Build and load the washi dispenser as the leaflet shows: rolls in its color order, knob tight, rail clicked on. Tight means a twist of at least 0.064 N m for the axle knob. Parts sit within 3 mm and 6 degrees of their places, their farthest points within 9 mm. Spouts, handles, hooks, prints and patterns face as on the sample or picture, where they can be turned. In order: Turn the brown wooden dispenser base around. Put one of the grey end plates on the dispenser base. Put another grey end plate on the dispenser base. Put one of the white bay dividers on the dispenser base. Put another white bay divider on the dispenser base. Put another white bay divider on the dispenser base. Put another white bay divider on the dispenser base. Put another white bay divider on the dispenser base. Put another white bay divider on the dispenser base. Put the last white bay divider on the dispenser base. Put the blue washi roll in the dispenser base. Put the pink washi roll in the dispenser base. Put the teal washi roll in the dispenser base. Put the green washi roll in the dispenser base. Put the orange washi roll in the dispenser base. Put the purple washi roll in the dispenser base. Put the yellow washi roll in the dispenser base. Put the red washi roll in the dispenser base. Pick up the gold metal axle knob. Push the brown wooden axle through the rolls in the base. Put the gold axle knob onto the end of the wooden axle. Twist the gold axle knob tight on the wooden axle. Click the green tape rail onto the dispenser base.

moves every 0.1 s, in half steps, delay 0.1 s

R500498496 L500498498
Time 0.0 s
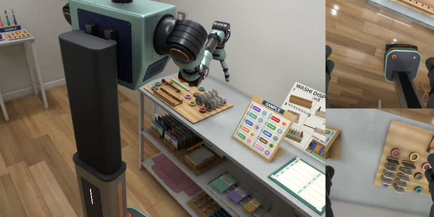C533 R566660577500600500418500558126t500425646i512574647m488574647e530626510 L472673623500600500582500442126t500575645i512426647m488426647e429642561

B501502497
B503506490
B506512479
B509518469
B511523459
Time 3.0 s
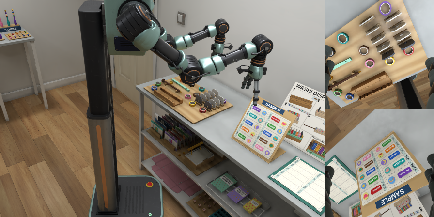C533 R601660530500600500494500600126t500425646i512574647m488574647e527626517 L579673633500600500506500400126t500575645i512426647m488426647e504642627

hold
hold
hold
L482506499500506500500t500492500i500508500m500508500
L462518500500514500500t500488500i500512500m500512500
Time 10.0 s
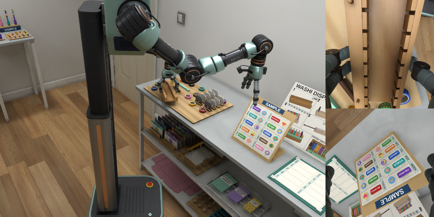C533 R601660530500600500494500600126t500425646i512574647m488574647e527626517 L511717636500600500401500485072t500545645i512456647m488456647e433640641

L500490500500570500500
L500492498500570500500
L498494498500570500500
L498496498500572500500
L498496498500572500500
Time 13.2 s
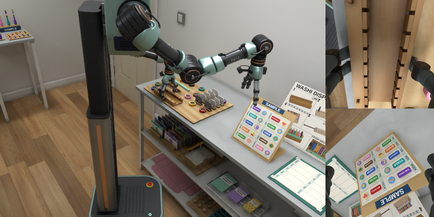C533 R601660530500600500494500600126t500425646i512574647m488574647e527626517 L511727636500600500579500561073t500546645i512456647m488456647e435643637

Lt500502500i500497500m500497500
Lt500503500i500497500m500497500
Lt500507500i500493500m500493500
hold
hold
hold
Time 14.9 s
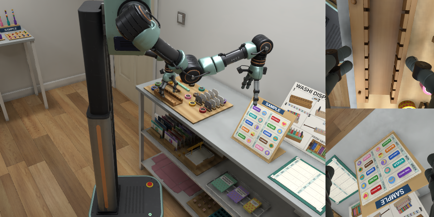C533 R601660530500600500494500600126t500425646i512574647m488574647e527626517 L512721636500600500579500561071t500543646i512455647m488455647e435642638

L587468471i500512500m500512500
L608476466500502502500t500498500i500512500m500512500
L618480461t500491500i500512500m500512500
L616480462t500488500i500513500m500513500
L612480462t500488500i500513500m500513500
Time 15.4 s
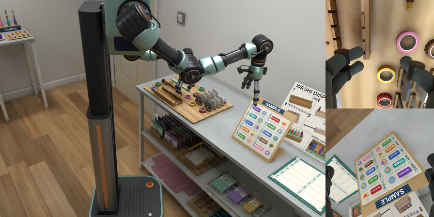C533 R602660530500600500494500600126t500425646i512574647m488574647e527626517 L539715628499600500579501561048t500536646i512471647m488471647e456651627

L598484467t500488500i500506500m500506500
L567498478t500489500i500506500m500506500
L537512488500502498500t500496499i500504499m500504499
L512512495t500489496i500512497m500512497
Lt500496499i500504499m500504499
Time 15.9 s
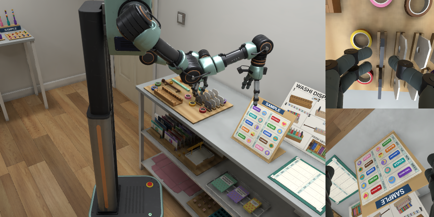C533 R601660530500600500494500600126t500425646i512574647m488574647e527626517 L558714622499600500580501560022t500521645i512482647m488482647e478652617

Lt500487496i500508497m500508497
Lt500502501i500498500m500498500
L498500498t500501502i500501501m500501501
L500516500502498500500t500501503i500500502m500500502
L500530500502496498500t500499502
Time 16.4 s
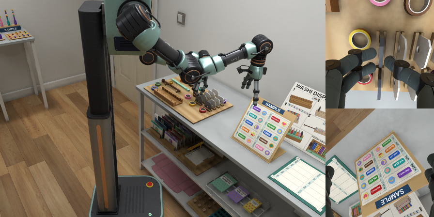C533 R601660530500600500494500600126t500425646i512574647m488574647e527626517 L558715622500600500580500560011t500515645i512487646m488487646e479652617

L500522500t500496501i500504501m500504501
Lt500495500i500504500m500504500
L498498500500500500500t500494500i500505500m500505500
Lt500499500i500506500m500506500
L498498498t500494497i500505498m500505498
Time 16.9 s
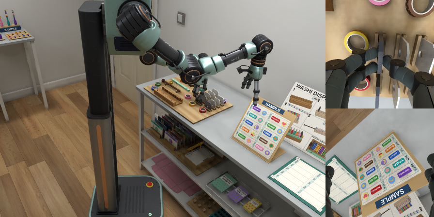C533 R601660530500600500494500600126t500425646i512574647m488574647e527626517 L559719622500600500579500561003t500511646i512491647m488491647e479652617

Lt500484492i500511494m500511494
Lt500475485i500517490m500517490
L498494500t500474485i500518490m500518490
L496474500500498500500i500519490m500519490
L488454505500492500500
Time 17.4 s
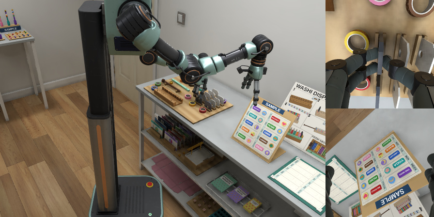C533 R601660530500600500494500600126t500425646i512574647m488574647e527626517 L558718622500600500579500562000t500509645i512493646m488492646e479652617

L459452522498470498500
L426462540498446496500
L401476554496428494500
L391490558496420492500
L389498558496418492500
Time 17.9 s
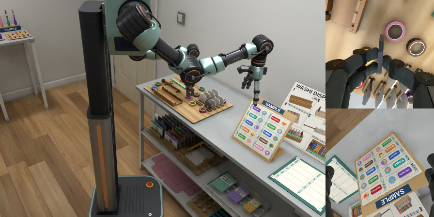C533 R601660530500600500494500600126t500425646i512574647m488574647e527626517 L542709631504600499545499589000t500509645i512493646m488492646e463651628

L393500558496420494500
L399498556496422494500
L401498552496422494500
L406498547496428494500
L410498547498432496500
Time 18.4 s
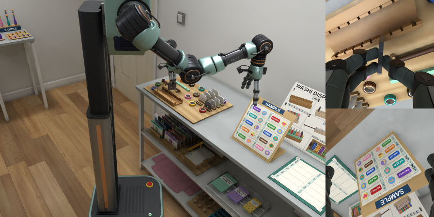C533 R601660530500600500494500600126t500425646i512574647m488574647e527626517 L514709647511599501474502597000t500509645i512493646m488492646e435629659

L428500538498444496500
L447506525496460496500
L467508514498474498500
L484504507
hold
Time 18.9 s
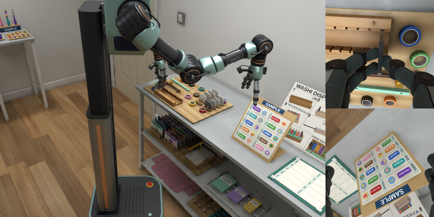C533 R601660530500600500494500600126t500425646i512574647m488574647e527626517 L499711654513599503439505579000t500509645i512493646m488492646e432606676

hold
hold
L498504496502498502500
L498508494506498502500
L496506494
L494500494
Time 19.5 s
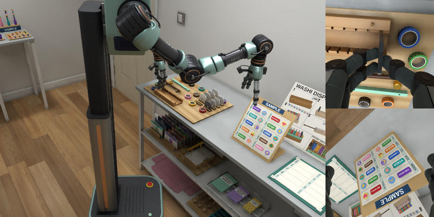C533 R601660530500600500494500600126t500425646i512574647m488574647e527626517 L499712654512599505439503579000t500509645i512493646m488492646e430609672

L496498494
L498498494
L500498494
L500498494
L500498494
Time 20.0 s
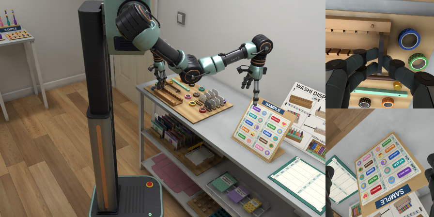C533 R601660530500600500494500600126t500425646i512574647m488574647e527626517 L499712653512599506439503579000t500509645i512493646m488492646e428611670

L500498492
L498498494498498502500
L496498498496496504500
L498498500496500504500
L500498500496502504500
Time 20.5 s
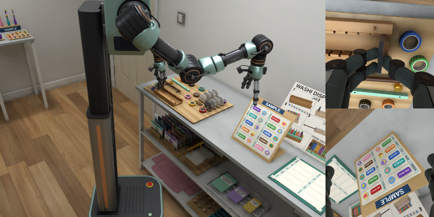C533 R601660530500600500494500600126t500425646i512574647m488574647e527626517 L498712652510599505438503578000t500509645i512493646m488492646e428612670

L500500500496498504500
L498500500498494504500
L498498498498500502500
L500498496498506502500
L498500498498502502500
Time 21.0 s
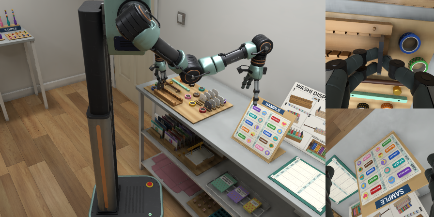C533 R601660530500600500494500600126t500425646i512574647m488574647e527626517 L499713652507600502437503578000t500509645i512493646m488492646e430612671

L498500500498494502500
L500500502498498504500
L502500502496504504500
hold
hold
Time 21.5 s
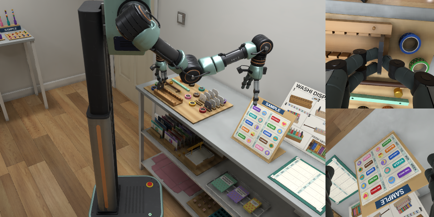C533 R601660530500600500494500600126t500425646i512574647m488574647e527626517 L499713653503600499438503578000t500509645i512492646m488492646e431613671

hold
L500510500500500502500t500487494i500510495m500510495
L500522500t500499500i500501500m500501500
L500518498t500502500i500499500m500499500
L498506498t500503500i500498500m500498500
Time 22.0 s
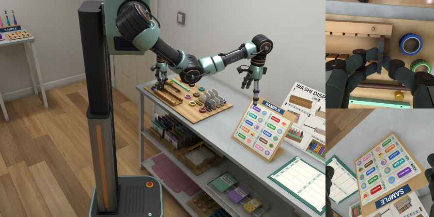C533 R601660530500600500494500600126t500425646i512574647m488574647e527626517 L499716653502600499438502578001t500510645i512492646m488491646e431617668

L498500498500500500500t500503499i500496499m500497499
Lm500497500
Lt500502500
Li500497500m500497500
Li500498501
